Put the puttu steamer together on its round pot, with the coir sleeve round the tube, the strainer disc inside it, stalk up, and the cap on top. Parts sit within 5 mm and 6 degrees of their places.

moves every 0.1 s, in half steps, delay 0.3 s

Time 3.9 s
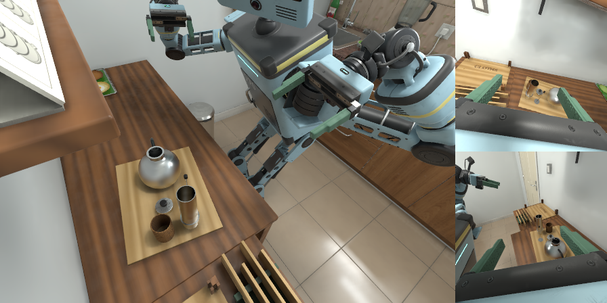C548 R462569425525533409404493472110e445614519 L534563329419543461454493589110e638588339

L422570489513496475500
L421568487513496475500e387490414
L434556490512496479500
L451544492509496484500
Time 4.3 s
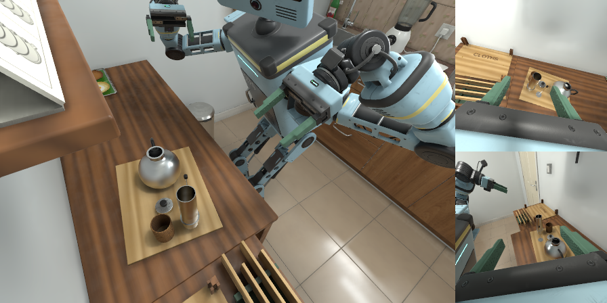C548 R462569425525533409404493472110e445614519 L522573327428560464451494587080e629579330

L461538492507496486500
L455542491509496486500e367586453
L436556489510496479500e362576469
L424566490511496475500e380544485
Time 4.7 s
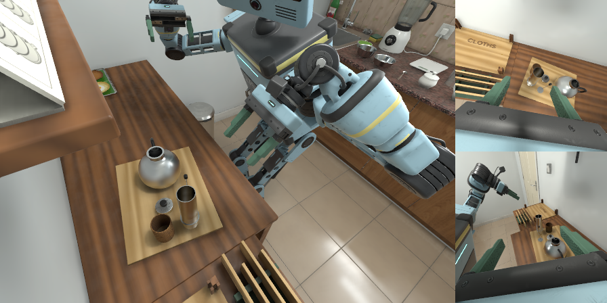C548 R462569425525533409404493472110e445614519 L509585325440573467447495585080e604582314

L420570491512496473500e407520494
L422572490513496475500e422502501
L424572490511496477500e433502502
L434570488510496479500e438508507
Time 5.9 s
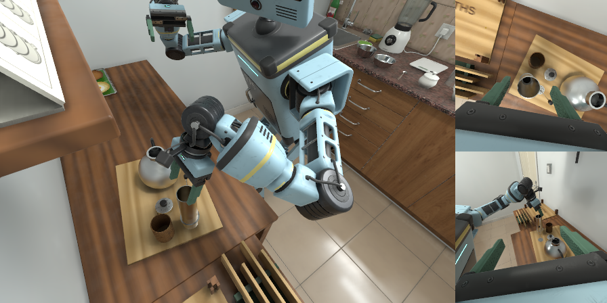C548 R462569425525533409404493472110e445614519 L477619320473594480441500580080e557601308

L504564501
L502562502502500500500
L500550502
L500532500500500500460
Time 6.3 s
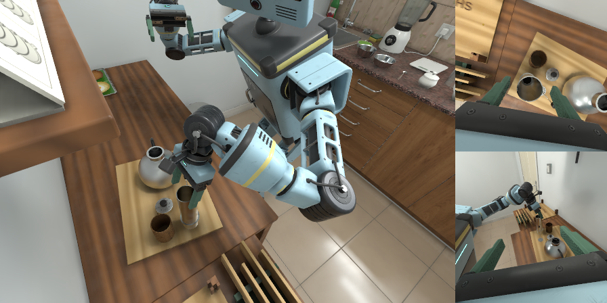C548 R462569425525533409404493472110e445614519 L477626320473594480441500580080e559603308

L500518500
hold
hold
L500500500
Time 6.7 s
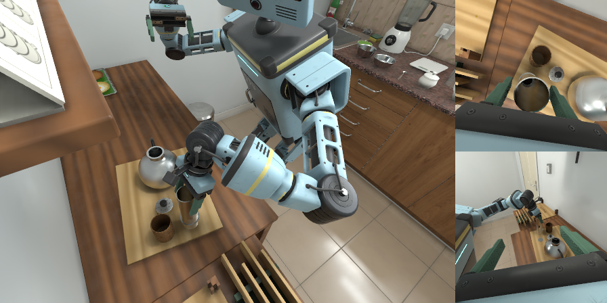C548 R462569425525533409404493472110e445614519 L477636321473594480441500581058e562606308

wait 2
L497478503500502500500
L492452508500504500500
L478428519498506502500
L464416530498510502500
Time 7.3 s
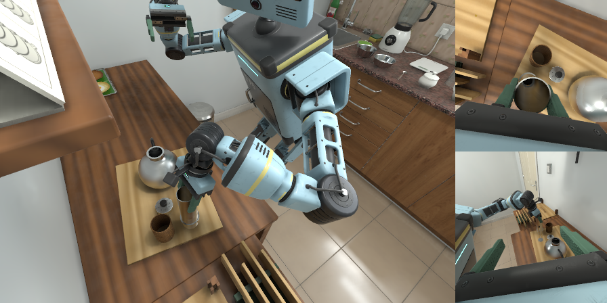C548 R462569425525533409404493471110e445614519 L477636321474594480441500581051e562606308

L453414539499514504500e433462511
L446420545497516505500e442442509
L445426555497518507500e438440516
L447432565497518507500e437448522
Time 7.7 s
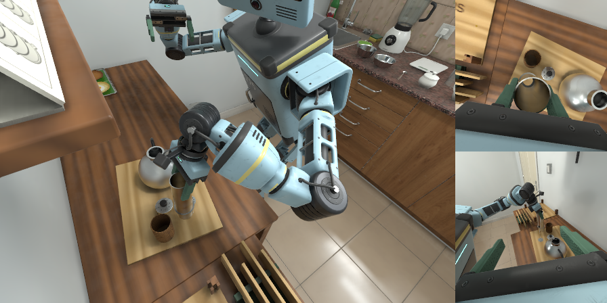C548 R462569425525533409404493472110e445614519 L473622325472594481445500584051e553603309

L451442576497518507500e442450525
L457452585499520504500e445450528
L463462592499518504500e446454532
L468472595497516505500e446470534
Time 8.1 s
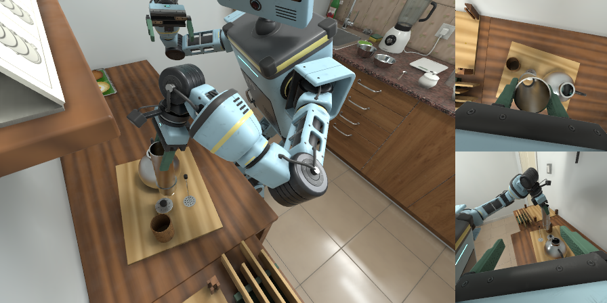C548 R462569425525533409404493471110e445614519 L459604339465592484458500591051e536588314

L473484590499514504500e450484533
L478498577501510504500e459490529
L485512552500506502500e475500518
L492516530498504502500e486508509
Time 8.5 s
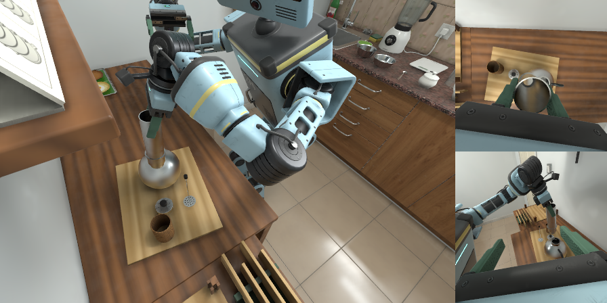C548 R462569425525533409404493471110e445614519 L451597359460591487470501595051e524581322

L497512513
L499502504500502500500
L500500500
hold
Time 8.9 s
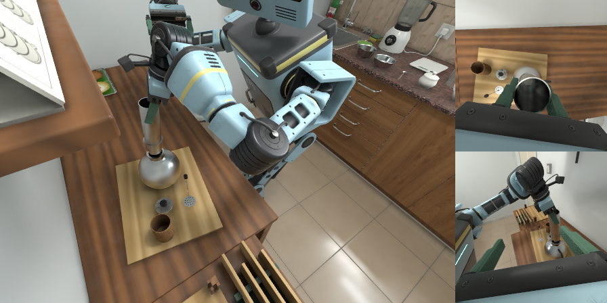C548 R462569425525533409404494472110e445614519 L448599369458590488474501597051e520581325

hold
L502502500
L502506502
L502508500500500502500
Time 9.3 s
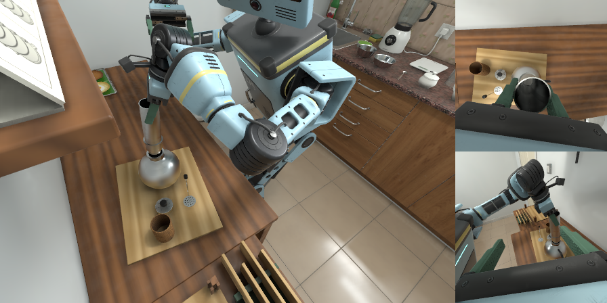C548 R462569425525533409404493472110e445614519 L448600369458590489475501597051e520582325

L502508500
L504506501
L504504501
L502506500500500498500
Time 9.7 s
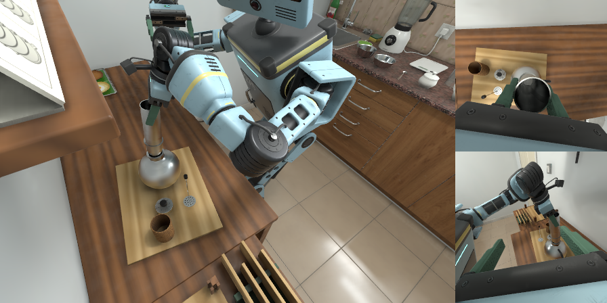C548 R462569425525533409404493471110e445614519 L448601369458590489475500597051e521583324

L498508500501500496500
L494508499503500493500
L494506499503500493500
L494506499503500493500
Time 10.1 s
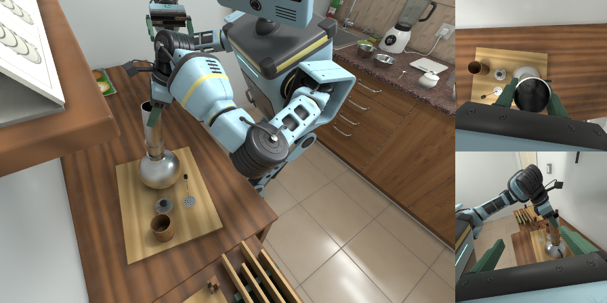C548 R462569425525533409404493471110e445614519 L449603369458590489475501597051e521584324

L494506499503500493500
L494506499503500493500
L494504499503500493500
L491504498503500493500
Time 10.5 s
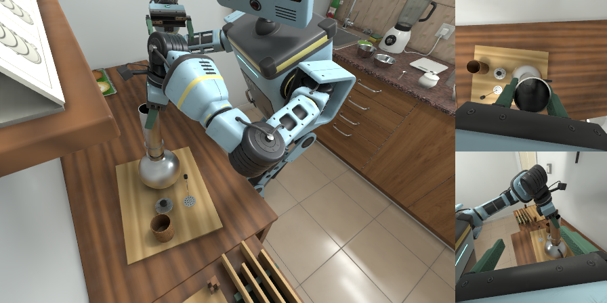C548 R462569425525533409404493472110e445614519 L447605369462592490475501597051e519584325

L491506498503500493500
L496506499501500496500
L498508500
L500498500
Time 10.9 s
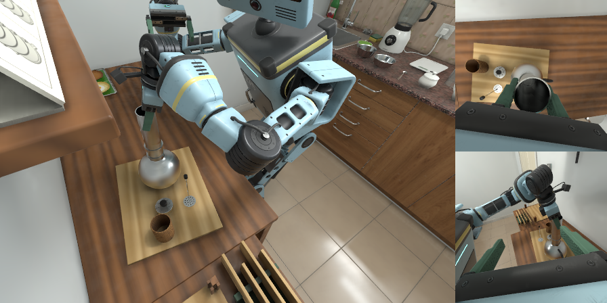C548 R462569425525533409404493472110e445614519 L445606368467594491475500597051e518584326

hold
hold
hold
hold
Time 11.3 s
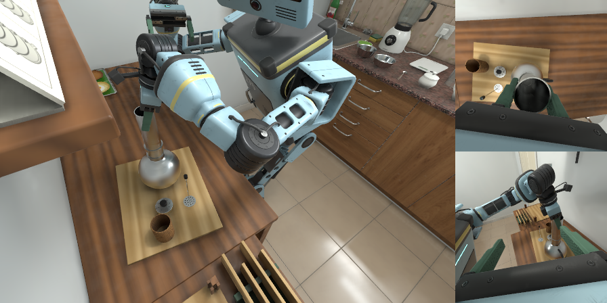C548 R462569425525533409404494472110e445614519 L445606368468594491475501597051e517584327

hold
L500500500500500500525
hold
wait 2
L502496502
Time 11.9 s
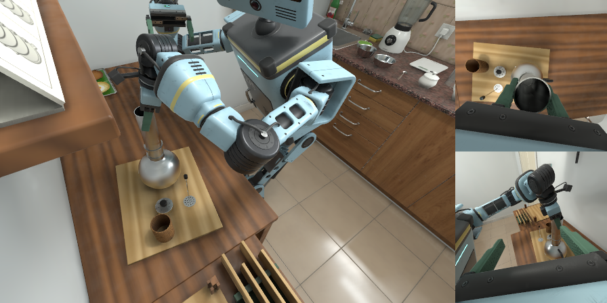C548 R462569425525533409404493472110e445614519 L445606368468594491475501597058e517584327

L509480502
L521462502500498500500e511468495
L542458497500496500500e531450483
L559462487500492500500e550448475
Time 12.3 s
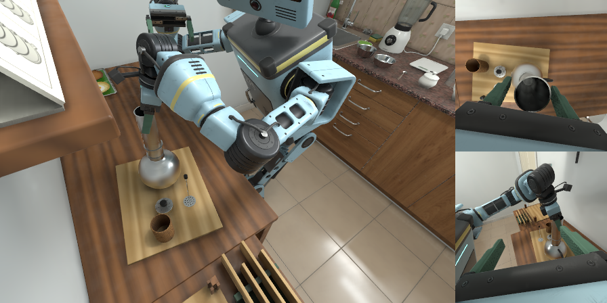C548 R462569425525533409404493472110e445614519 L445605369468594491475501597076e517584327

L565480467500488500500e556470467
L557500451500486500500
L543524433500486500500
L527538418500484500503
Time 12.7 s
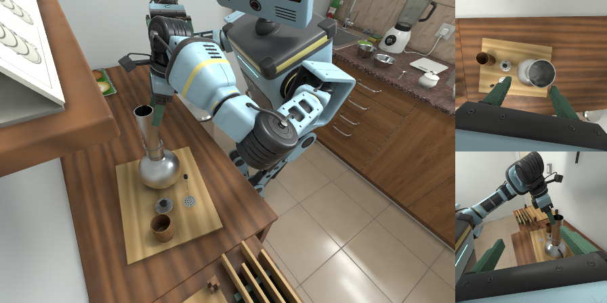C548 R462569425525533409404493471110e445614519 L455596367467594489470500596076e523575324

L514548415500484500500
L502558418498486500503
L495562423498486500500
L492566424498488500503
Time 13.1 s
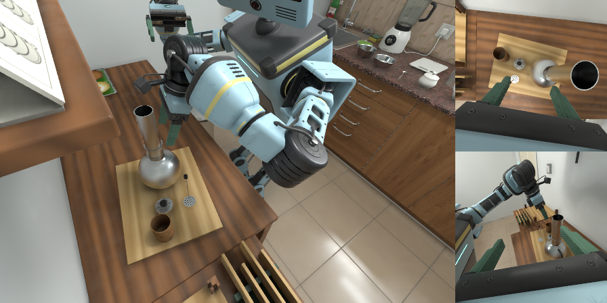C548 R462569425525533409404493472110e445614519 L464604348469594485458500591079e539580314

L488568429500490502500e532528487
L487572433500490502500e526526490
L488574435498490500500e517524494
L486576437498492500500
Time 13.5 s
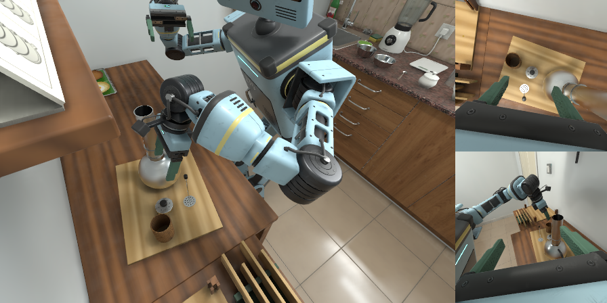C548 R462569425525533409404493472110e445614519 L463617333470594482451501587085e545586311

L488578443498494502500
L489576451500496502500
L492564465500498500500
L496548480498498500500
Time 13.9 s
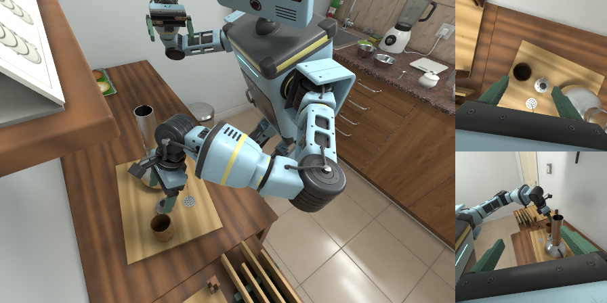C548 R462569425525533409404493472110e445614519 L460633319471593480445501584085e549591309

L498524492
L500506498
L500500500
hold
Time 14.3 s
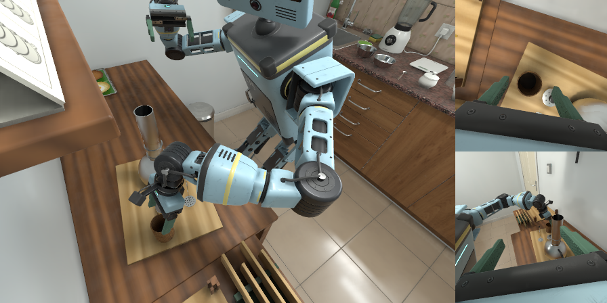C548 R462569425525533409404493472110e445614519 L459646313471593479444501583085e550597309

L500504500
L500520500
L500536500
L498542500
L498538500
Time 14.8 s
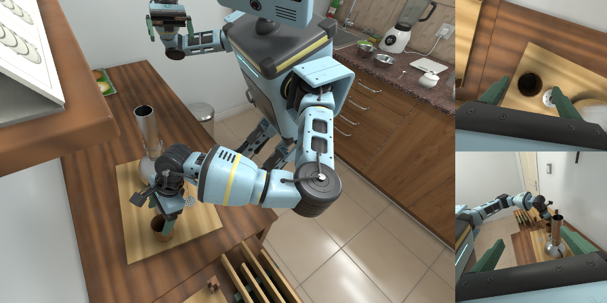C548 R462569425525533409404493472110e445614519 L459647312471593479444501583085e551597309

L500530500
L500520500502500500462
L500510500
hold
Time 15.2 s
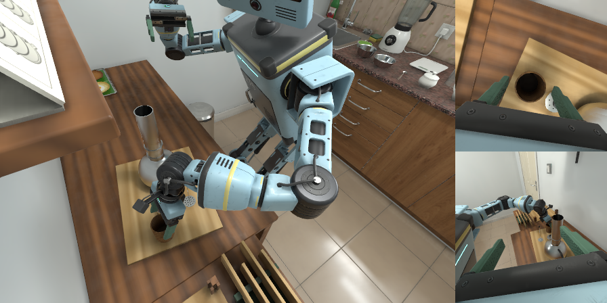C548 R462569425525533409404493472110e445614519 L458655312471593479444501583085e550601309

hold
hold
hold
L499478504498500502500
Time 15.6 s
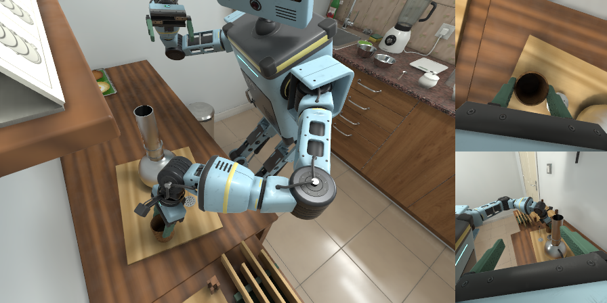C548 R462569425525533409404493472110e445614519 L458658312471593479444501583058e550602310

L498450509498502502500
L498424517498506500500e494470499
L496410528498508498500e488460501
L493400534498510498500
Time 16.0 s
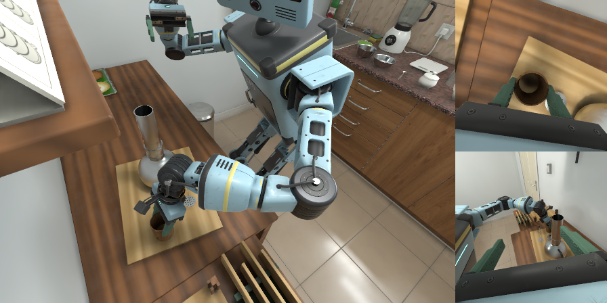C548 R462569425525533409404493471110e445614519 L458653313470593479444501583058e551600309

L492402537497512497500
L490398537498512498500
L490400539496512499500
L493402541496514499500
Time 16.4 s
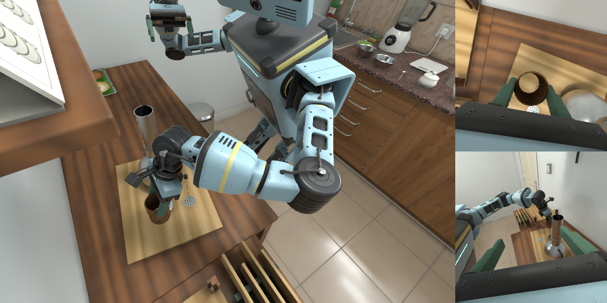C548 R462569425525533409404493471110e445614519 L457632320469593479451503587058e547592310

L491402543496514499500e465450518
L489402545495514497500
L488404548495516497500
L489408552496516499500
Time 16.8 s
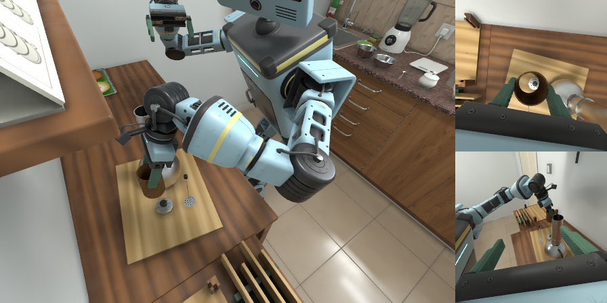C548 R462569425525533409404494471110e445614519 L455612328468593480459505591058e542586312

L488410556496516499500
L487416562496516499500e463438539
L485424571496518499500e469430544
L482440584496518499500e470436548
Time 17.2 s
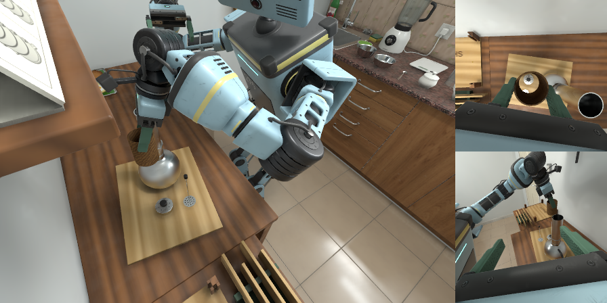C548 R462569425525533409404493471110e445614519 L452588341467592481471510595058e532572319

L479456593496518499500e468440552
L480480586496516499500e467462546
L484498575498512498500e467484538
L487514554498508500500
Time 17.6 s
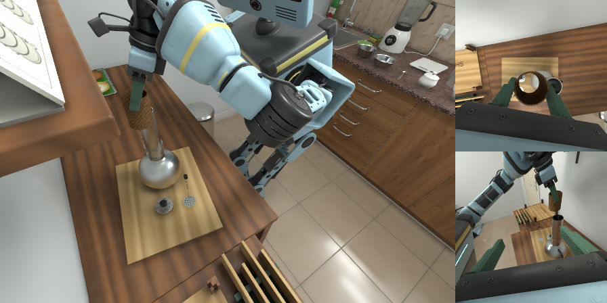C548 R462569425525533409404493471110e445614519 L449576356466592482483513598058e526561327

L492520530
L497514513500502500500
hold
hold
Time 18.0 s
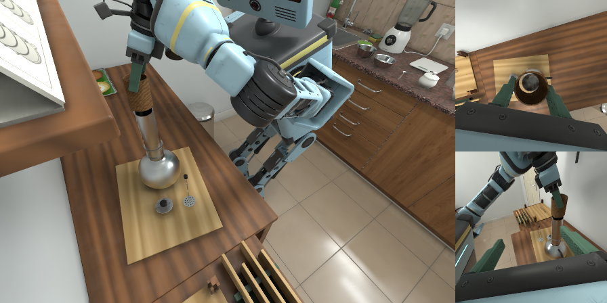C548 R462569425525533409404493471110e445614519 L446576371465592482491516598058e520556335

hold
L500502500
L502506500
L502508500
L500508498
L499508496
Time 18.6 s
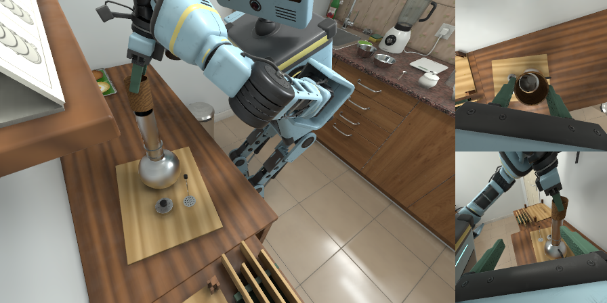C548 R462569425525533409404493472110e445614519 L445577372465592482491516598058e519557335

L501508494
L501506494502500500500
L501506494504500499500
L501506494508500500500
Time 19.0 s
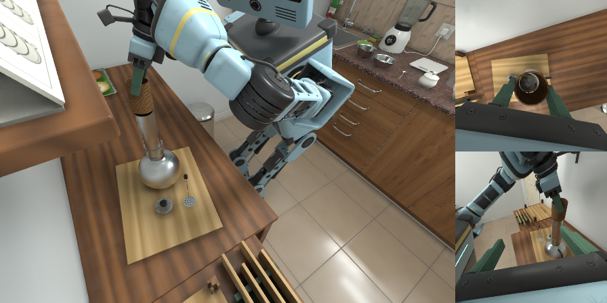C548 R462569425525533409404493472110e445614519 L446579371465592482491516598058e519558334

L501506494513500501500
L501506494515500501500
L501506494513500501500
L501506496513500501500
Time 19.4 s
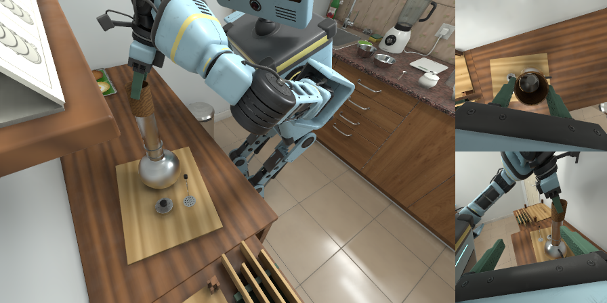C548 R462569425525533409404493472110e445614519 L446581370465593486491512599058e520559333

hold
L500502498
hold
hold
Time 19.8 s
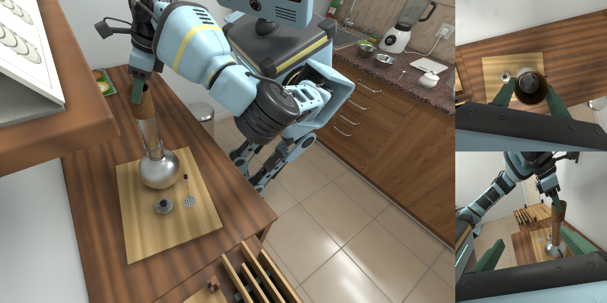C548 R462569425525533409404493472110e445614519 L446582369464593495491502600058e522563329

L500520500
L500542500
L500558500e507524484
L500568500502502500500e508530482
L500570500e506536482
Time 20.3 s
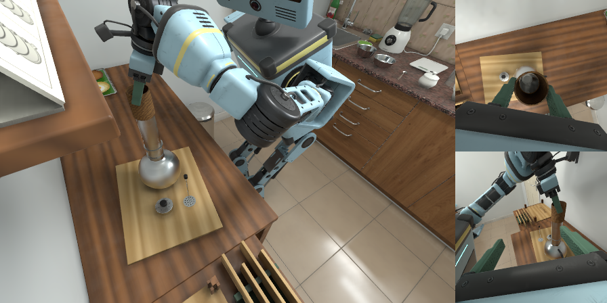C548 R462569425525533409404493472110e445614519 L446584369464593496491501600058e522564329

L500568500e503532487
L500558500
L500552502
L500540500
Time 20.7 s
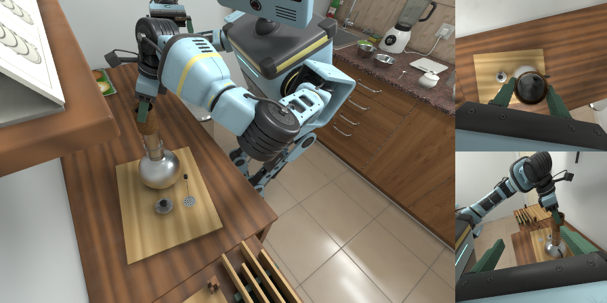C548 R462569425525533409404494472110e445614519 L446598369464593497492500600058e523571325

L500532500
L500522500
L500514500500498500521
L500506500
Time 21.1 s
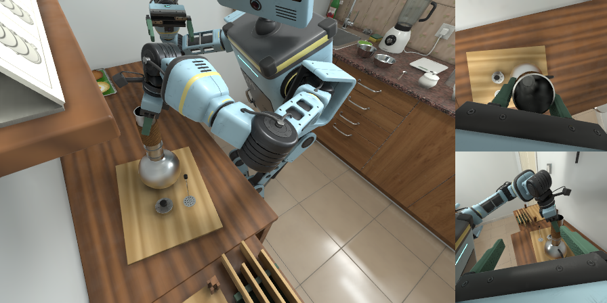C548 R462569425525533409404493472110e445614519 L446610369464593497492501600058e524576323

hold
hold
hold
hold
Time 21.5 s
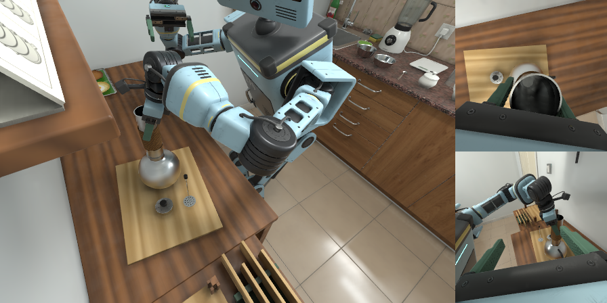C548 R462569425525533409404493472110e445614519 L446614369464593496492501600075e524578323

L510482500
L522464497
L534466488500496500500
L544482478500490498500
L557504461502482498500e553496470
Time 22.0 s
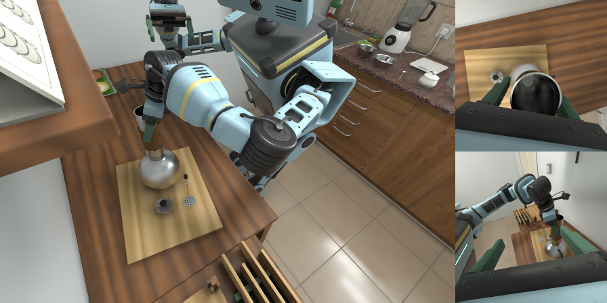C548 R462569425525533409404494472110e445614519 L446612369464593496492501600079e524577322

L566524447502476498486
L565536434501470496500
L560542427501470494473
L554546427501472496500
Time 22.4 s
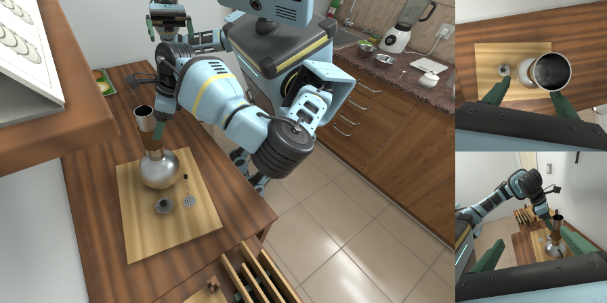C548 R462569425525533409404493471110e445614519 L456608364465593494484500599079e532575318

L547548432501476496460
L532548452500484498461
L517544474500492498500
L506528490
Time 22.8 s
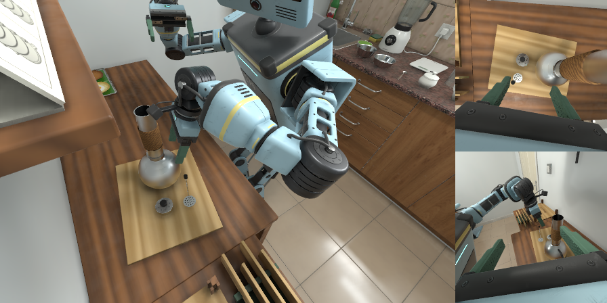C548 R462569425525533409404493472110e445614519 L470617348469594488462500593077e548581310

hold
hold
L500498500
hold
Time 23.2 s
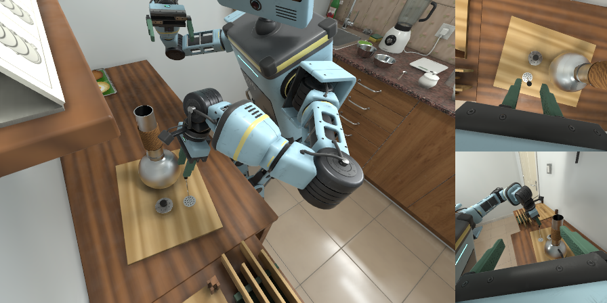C548 R462569425525533409404493472110e445614519 L475626341472595486455500590038e555585308

hold
L500522500
L500542500e502508500
L500542500
L500530500500500500462
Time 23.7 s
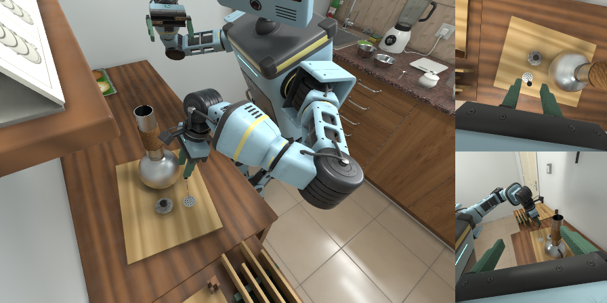C548 R462569425525533409404493472110e445614519 L474626341472595486456500590038e554585308

L500518500
L500506500
hold
hold
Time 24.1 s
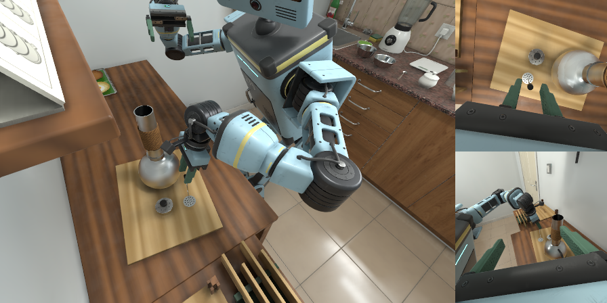C548 R462569425525533409404493472110e445614519 L474635341472595486456501590029e555587308

hold
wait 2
L500476500500500502500
L498450502
L495422505498504502500
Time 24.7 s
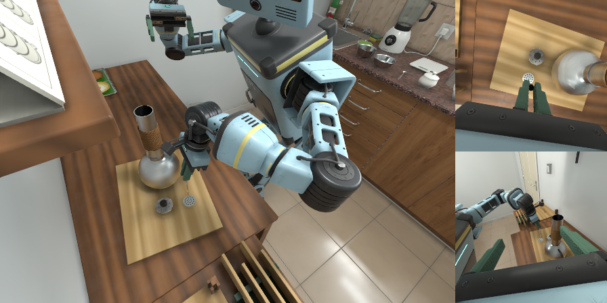C548 R462569425525533409404493472110e445614519 L474635341472595485456501590010e555588308

L492406508498508502500
Re500502500 L490396510499510504500e488456509
L490394512499510504500
L491392514499510504500
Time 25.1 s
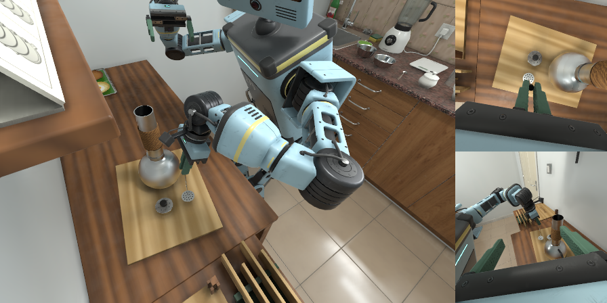C548 R462569425525533409404493471110e445614519 L474622342470594486458500591010e554583309

L488394513499512504500
L487394513499514506500
L487396515497514507500e480454519
L487396517497514507500e477450524
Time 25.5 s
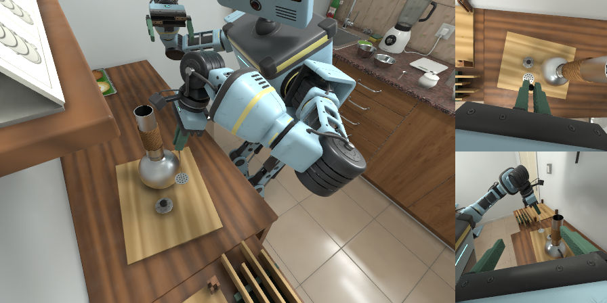C548 R462569425525533409404493471110e445614519 L472601344467593487464500593010e551575311

L484394522497514507500e475448528
L479396525497516507500e470452531
L472402533498518509500e465452536
L463418545498520509500e460454542
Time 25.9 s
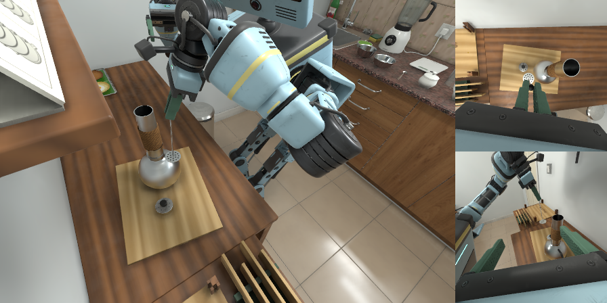C548 R462569425525533409404493472110e445614519 L469577348461592490474499597010e546565315

L455438555498520509500e457462544
L450464560500518508500e457478538
L452490560499516506500e460490531
L464512543499510504500e473500518
